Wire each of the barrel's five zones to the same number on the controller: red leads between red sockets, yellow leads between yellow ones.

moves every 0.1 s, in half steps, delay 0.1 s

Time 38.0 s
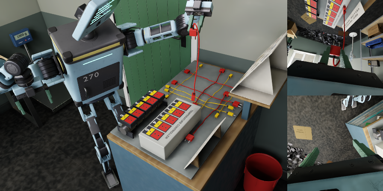C537 R366660455500600500585500552110e299640467 L543612503467570437589500454031e544634582

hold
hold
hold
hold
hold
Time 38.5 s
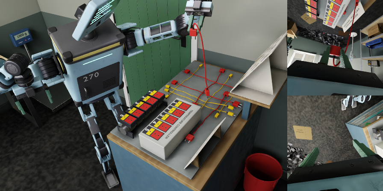C537 R366660455500600500585500552110e299640467 L543612503467570437589500454031e544634582

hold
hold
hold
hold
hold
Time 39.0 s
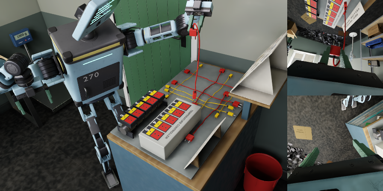C537 R366660455500600500585500552110e299640467 L543612503467570437589500454031e544634582

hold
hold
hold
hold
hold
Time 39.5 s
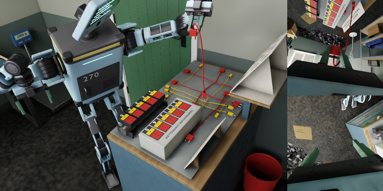C537 R366660455500600500585500552110e299640467 L543612503467570437589500454031e544634582

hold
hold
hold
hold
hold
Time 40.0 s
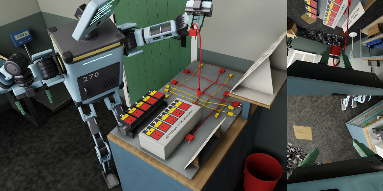C537 R366660455500600500585500552110e299640467 L543612503467570437589500454031e544634582

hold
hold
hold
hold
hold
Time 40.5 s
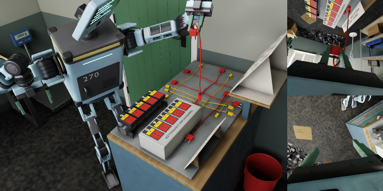C537 R366660455500600500585500552110e299640467 L543612503467570437589500454031e544634582

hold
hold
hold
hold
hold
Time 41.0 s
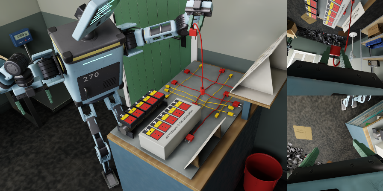C537 R366660455500600500585500552110e299640467 L543612503467570437589500454031e544634582

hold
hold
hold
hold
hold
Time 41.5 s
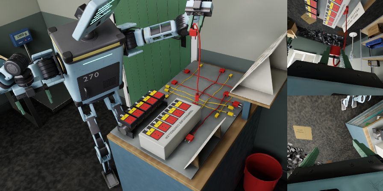C537 R366660455500600500585500552110e299640467 L543612503467570437589500454031e544634582

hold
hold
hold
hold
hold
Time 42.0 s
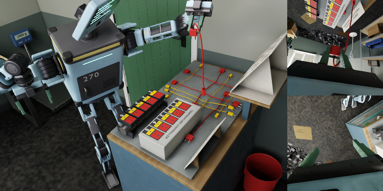C537 R366660455500600500585500552110e299640467 L543612503467570437589500454031e544634582

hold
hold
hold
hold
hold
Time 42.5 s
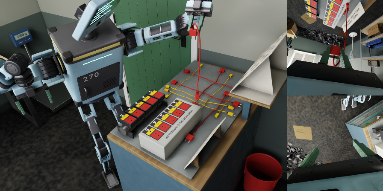C537 R366660455500600500585500552110e299640467 L543612503467570437589500454031e544634582

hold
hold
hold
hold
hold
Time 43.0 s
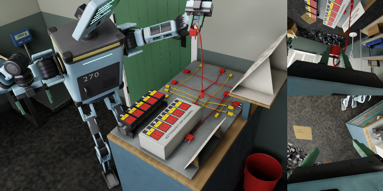C537 R366660455500600500585500552110e299640467 L543612503467570437589500454031e544634582

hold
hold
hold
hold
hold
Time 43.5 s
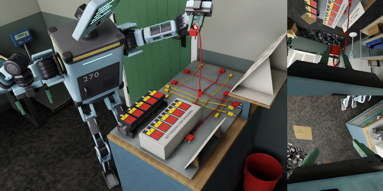C537 R366660455500600500585500552110e299640467 L543612503467570437589500454031e544634582

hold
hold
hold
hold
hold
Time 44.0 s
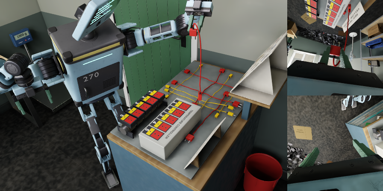C537 R366660455500600500585500552110e299640467 L543612503467570437589500454031e544634582

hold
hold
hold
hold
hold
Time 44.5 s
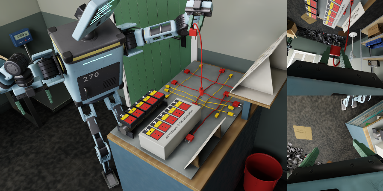C537 R366660455500600500585500552110e299640467 L543612503467570437589500454031e544634582

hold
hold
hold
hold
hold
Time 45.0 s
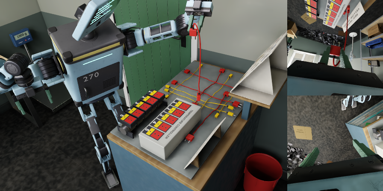C537 R366660455500600500585500552110e299640467 L543612503467570437589500454031e544634582

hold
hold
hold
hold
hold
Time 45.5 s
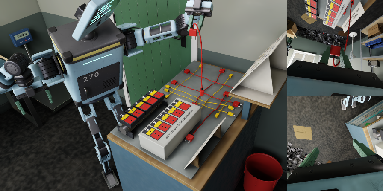C537 R366660455500600500585500552110e299640467 L543612503467570437589500454031e544634582

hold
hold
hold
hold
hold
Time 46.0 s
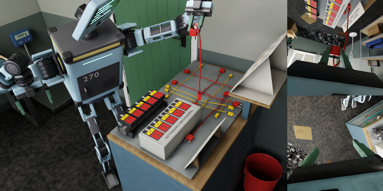C537 R366660455500600500585500552110e299640467 L543612503467570437589500454031e544634582

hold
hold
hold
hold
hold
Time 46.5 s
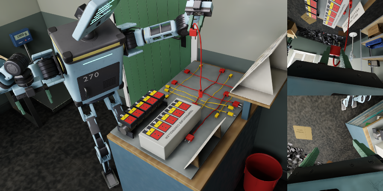C537 R366660455500600500585500552110e299640467 L543612503467570437589500454031e544634582

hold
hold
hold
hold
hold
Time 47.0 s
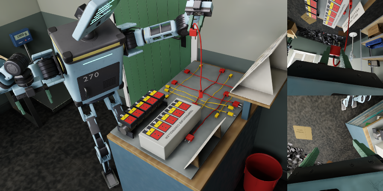C537 R366660455500600500585500552110e299640467 L543612503467570437589500454031e544634582

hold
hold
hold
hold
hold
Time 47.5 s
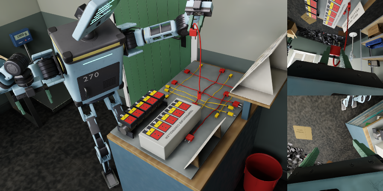C537 R366660455500600500585500552110e299640467 L543612503467570437589500454031e544634582

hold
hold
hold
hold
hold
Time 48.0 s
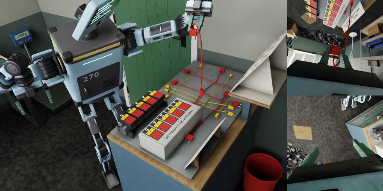C537 R366660455500600500585500552110e299640467 L543612503467570437589500454031e544634582

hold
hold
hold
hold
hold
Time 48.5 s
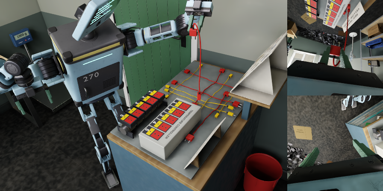C537 R366660455500600500585500552110e299640467 L543612503467570437589500454031e544634582

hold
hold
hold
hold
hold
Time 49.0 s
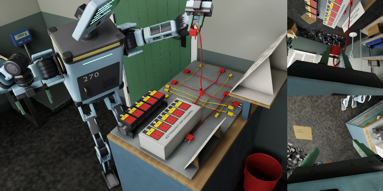C537 R366660455500600500585500552110e299640467 L543612503467570437589500454031e544634582

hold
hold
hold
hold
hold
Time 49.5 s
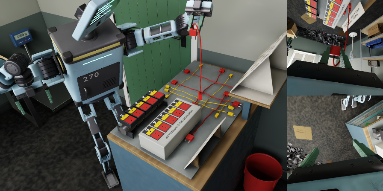C537 R366660455500600500585500552110e299640467 L543612503467570437589500454031e544634582

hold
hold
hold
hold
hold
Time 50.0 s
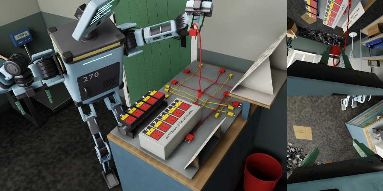C537 R366660455500600500585500552110e299640467 L543612503467570437589500454031e544634582

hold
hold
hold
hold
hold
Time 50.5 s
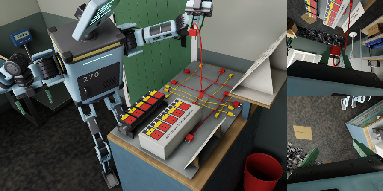C537 R366660455500600500585500552110e299640467 L543612503467570437589500454031e544634582

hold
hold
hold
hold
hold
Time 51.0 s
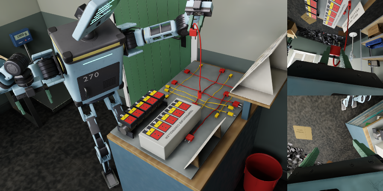C537 R366660455500600500585500552110e299640467 L543612503467570437589500454031e544634582

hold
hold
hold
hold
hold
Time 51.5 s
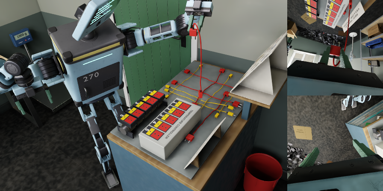C537 R366660455500600500585500552110e299640467 L543612503467570437589500454031e544634582

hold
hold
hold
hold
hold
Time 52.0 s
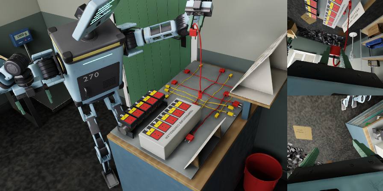C537 R366660455500600500585500552110e299640467 L543612503467570437589500454031e544634582

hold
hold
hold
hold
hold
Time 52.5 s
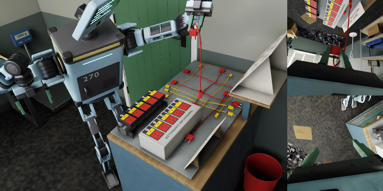C537 R366660455500600500585500552110e299640467 L543612503467570437589500454031e544634582

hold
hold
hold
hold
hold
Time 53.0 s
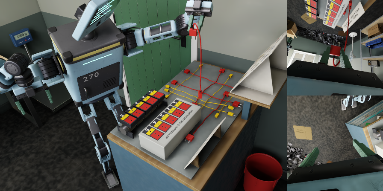C537 R366660455500600500585500552110e299640467 L543612503467570437589500454031e544634582

L490506498500490500500
L479512496500480500500
L472516495500472500500
L466518493500468500500
L464520492500466500500
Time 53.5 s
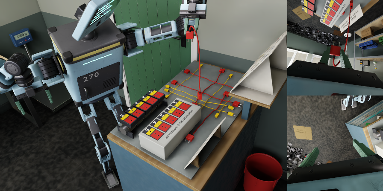C537 R366660455500600500585500552110e299640467 L537615502481571432596500473031e545637587

L463522490500466500500
L463522490500466500500
L464522492500466500500
L464520492498468501500
L465522489498474501500
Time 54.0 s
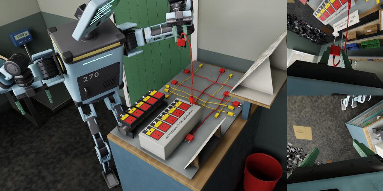C537 R366660455500600500585500552110e299640467 L527622499504570429600500505031e545638588

L462530483500490500500
L457538477500506500500e499504487
L457544475501514502500
L457546475501518502500
L457552475500520500500
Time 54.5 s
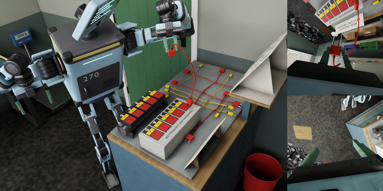C537 R366660455500600500585500552110e299640467 L515632493501571429600500502031e545641585

L457558475500520500500
L455574476500522500500
L450588474500526500500
L439588474500530500500
L428582474500530500500e497534477
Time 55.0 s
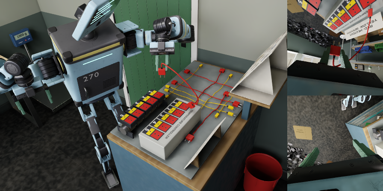C537 R366660455500600500585500552110e299640467 L503651487487571430598500482031e546649583

L418578476500530500500
L413572479500530500500
L411568480500530500500
L408566479500530500500
L413566479500528500500
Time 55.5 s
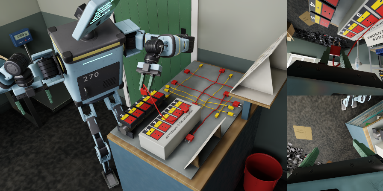C537 R366660455499600500585500552110e299640467 L477673480466571438588500452031e542661569

L420562480500524500500e479532450
L435556486500520500500
L452548490500516500500
L472546495500510500500
L486548497
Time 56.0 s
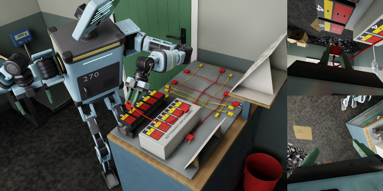C537 R366660455500600500585500552110e299640467 L461689476456571445578500437031e537670559

L495542498500502500500
L497532499
L500518500
hold
hold
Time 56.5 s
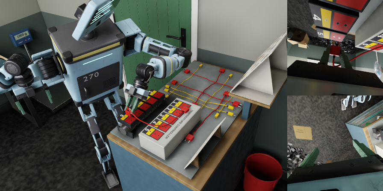C537 R366660455500600500585500552110e299640467 L460696476455571446577500436031e537674560

L500500500
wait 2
L499508503496502502500
L500516504493504503500
L500518504495502504500
L500516500
L499518498498500501500
